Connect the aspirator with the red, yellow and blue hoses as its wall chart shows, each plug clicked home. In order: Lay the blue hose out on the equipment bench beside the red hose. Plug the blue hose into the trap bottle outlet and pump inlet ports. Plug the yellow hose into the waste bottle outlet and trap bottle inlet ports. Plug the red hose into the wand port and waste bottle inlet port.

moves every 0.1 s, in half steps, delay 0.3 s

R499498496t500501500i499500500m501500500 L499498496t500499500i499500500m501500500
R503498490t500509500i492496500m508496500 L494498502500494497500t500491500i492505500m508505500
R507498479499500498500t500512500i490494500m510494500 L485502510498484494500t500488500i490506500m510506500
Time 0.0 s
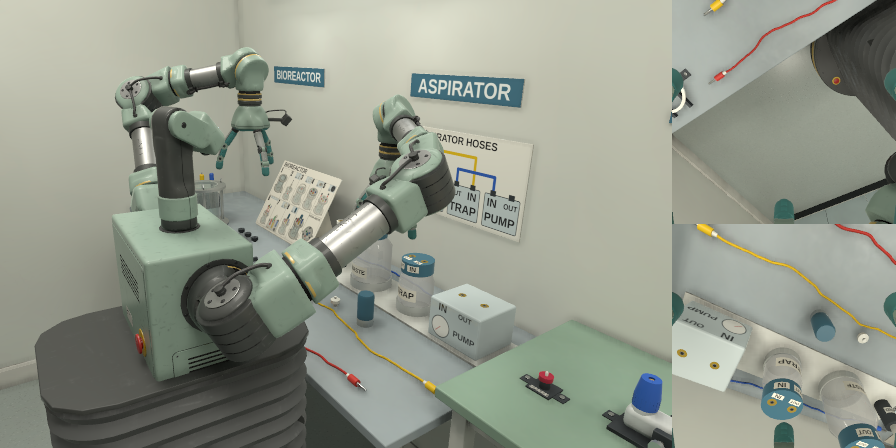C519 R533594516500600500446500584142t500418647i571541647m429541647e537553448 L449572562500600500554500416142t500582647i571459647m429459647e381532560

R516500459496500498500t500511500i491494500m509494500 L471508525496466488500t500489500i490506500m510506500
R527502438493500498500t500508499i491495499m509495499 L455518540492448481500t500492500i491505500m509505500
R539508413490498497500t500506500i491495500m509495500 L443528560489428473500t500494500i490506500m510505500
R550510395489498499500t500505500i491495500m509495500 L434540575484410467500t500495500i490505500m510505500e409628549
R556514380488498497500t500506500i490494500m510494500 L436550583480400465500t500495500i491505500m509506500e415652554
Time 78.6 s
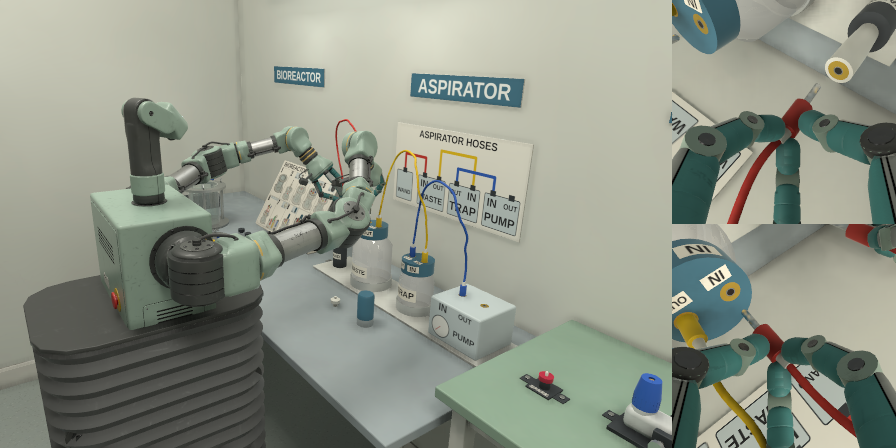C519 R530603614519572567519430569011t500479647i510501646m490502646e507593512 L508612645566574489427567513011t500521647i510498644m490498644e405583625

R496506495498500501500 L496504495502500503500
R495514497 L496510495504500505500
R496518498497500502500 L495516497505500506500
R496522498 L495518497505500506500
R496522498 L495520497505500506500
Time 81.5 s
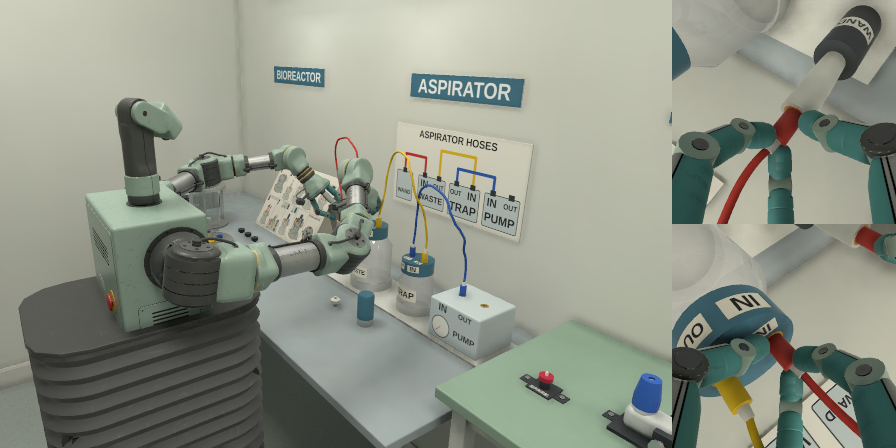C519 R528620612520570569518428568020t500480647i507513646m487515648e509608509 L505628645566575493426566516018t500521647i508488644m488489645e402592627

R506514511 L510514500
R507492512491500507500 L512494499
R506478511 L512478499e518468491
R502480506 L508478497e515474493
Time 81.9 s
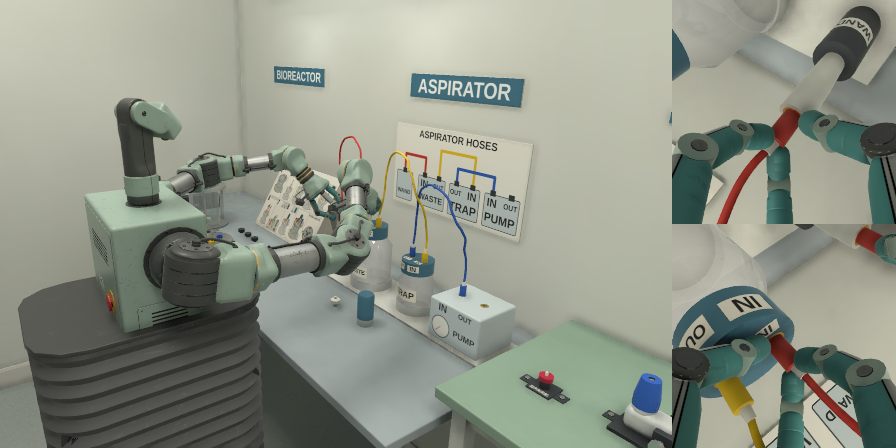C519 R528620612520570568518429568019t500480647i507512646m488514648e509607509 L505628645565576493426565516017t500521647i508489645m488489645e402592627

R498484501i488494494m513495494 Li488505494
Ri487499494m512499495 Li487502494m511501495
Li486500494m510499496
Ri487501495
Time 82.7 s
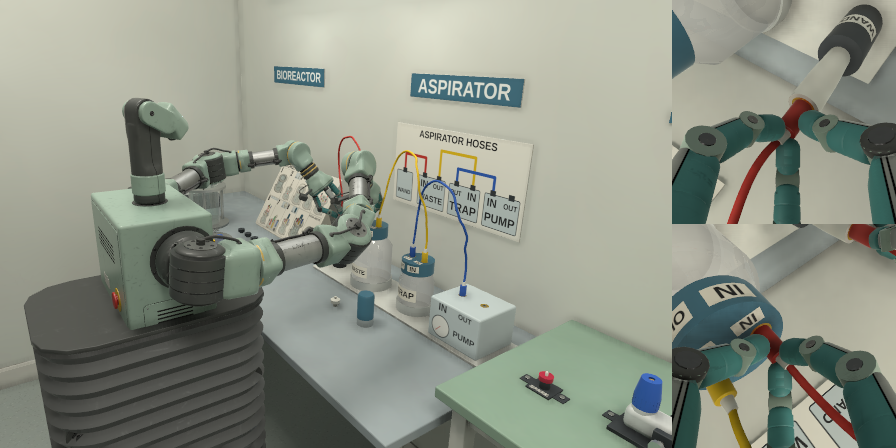C519 R529617614518573565520432571011t500480647i509500646m489503647e508602511 L507626645562578492423562516011t500521647i510498645m490498644e404588626

hold
hold
hold
hold
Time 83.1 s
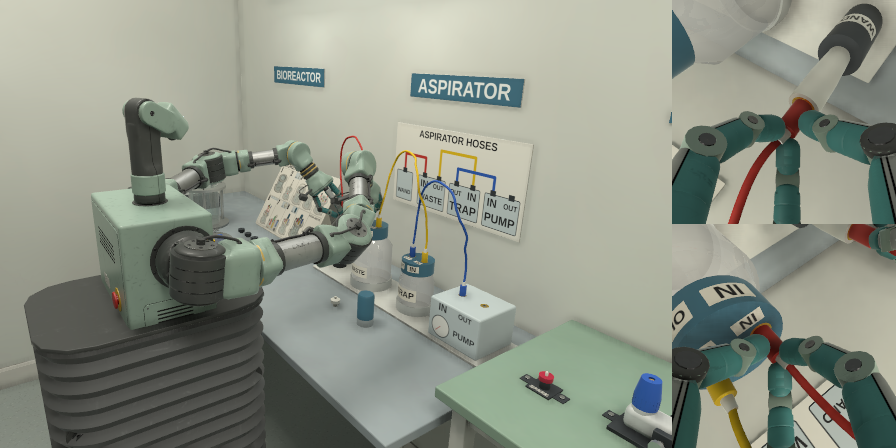C519 R529617614518573566520432571011t500480647i509500646m489503647e508602511 L507626645562578492424563516011t500521647i510498645m490498644e403588626

R497488490t500504500i495504498m506503497 L492486496t500498500i496496498m503496499
R495480484t500496500i515513501m489511499 L488478497t500507500i516486502m484486502
R491468472t500492500i521518500m483515498 L476466499t500508500i519484502m481484502
R486460460i520515500m482514498 L466462499i519486502m483489502
R479460448496498501500i508505500m486510498 L448458498500502503500i506497501m495497501
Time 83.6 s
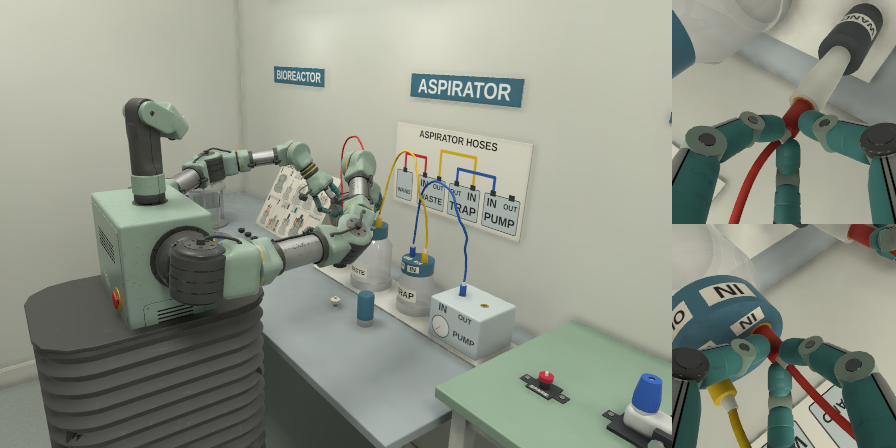C519 R529617614518573566520432571011t500481647i509501646m488504647e509602510 L507625645562578492424563516012t500520647i510497644m489496645e403587626

R468458434494496502500i500499500m491505499 L431454490501506504500i499502500m501502500
R451462419488492501500i497497501 L410458479502510509500
R433466405484488502500m498499501 L392466466503514513500
R417474395480482503500m502497502 L376476455502518519500
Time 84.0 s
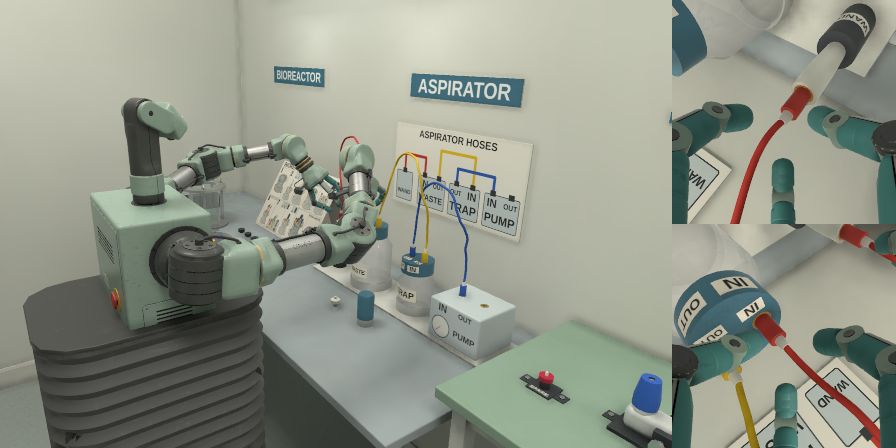C519 R526611608518574565520432571047t500473647i527516646m471519644e513599506 L501619645562578492424563516045t500528647i528483647m473484647e397584627

R407484388475478504500m507495502 L365482448503520520500i499501500
R401488384474478505500 L360488445502522522500m501500500
R401490384471478505500m506496501 L360490445502522522500
R408492392474480505500m503498500 L370490447500520520500
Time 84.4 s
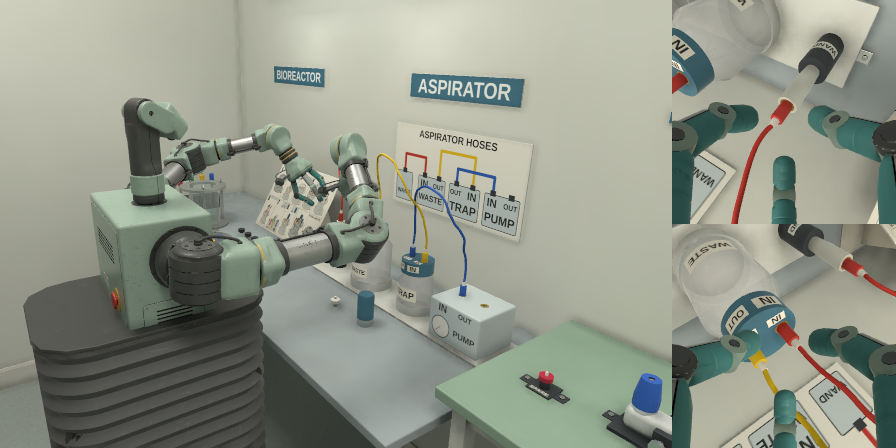C519 R516606593513579560515439577046t500473647i525514647m469519646e519595497 L483614640556582489421557523041t500528647i525485647m475486647e382581628

R419492403475480504500 L385492453502518519500
R438494424482484504500 L412494462501514514500
R455494446487488503500 L438494473501510512500
R475496469491494502500 L466496483501506507500
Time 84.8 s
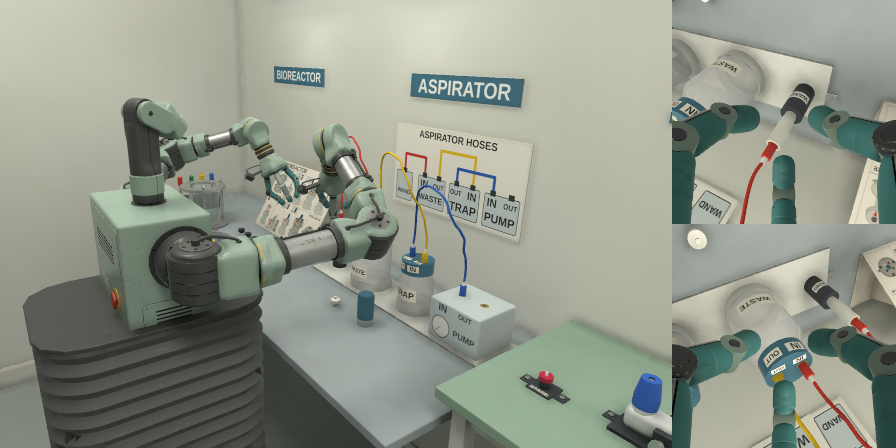C519 R500604574505587549506451587040t500473647i525514647m475514647e522590491 L461613632545588484419548533040t500528647i524486647m476486647e366581627

hold
hold
hold
hold
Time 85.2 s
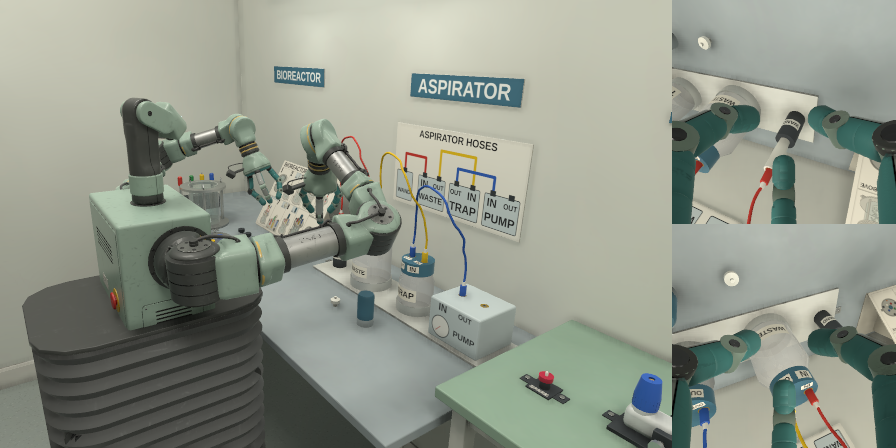C519 R492604566501590543501457590040t500473647i525514647m476514647e523587490 L450612628539590482418543538040t500528647i524486647m476486647e362581626

hold
hold
R499498498
hold
